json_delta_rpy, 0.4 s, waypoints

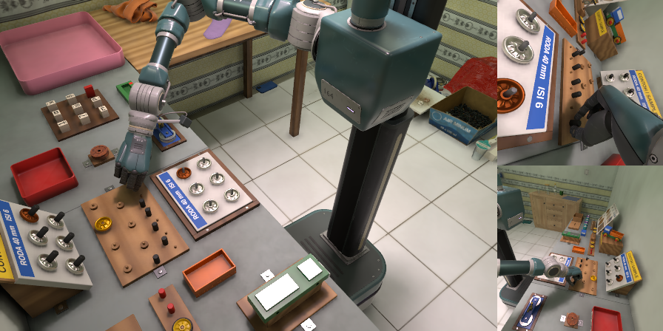R 576 -182 30, 34 -10 -93, 45 89 7, 5, tips 15 28 125, 17 52 125, 6 43 74, -10 40 66, -21 39 59. Base. Camera 680 524 765, -37 -59 -71, -84 54 0

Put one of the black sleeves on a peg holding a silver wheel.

{"arm": {"position": {"x": 0.0, "y": 0.1, "z": 6.3}, "grip": 0.00, "thumb": {"thumb_x": 1.1, "thumb_y": 13.8, "thumb_z": -3.1}, "index": {"index_x": 1.5, "index_y": -8.1, "index_z": -3.2}, "middle": {"middle_x": 0.0, "middle_y": 0.0, "middle_z": -5.3}, "ring": {"ring_x": 0.0, "ring_y": -0.1, "ring_z": -5.2}, "little": {"little_x": -0.2, "little_y": 0.1, "little_z": -4.2}}, "base": {"forward": 0.3, "left": -0.9, "turn_left": 0.0}}
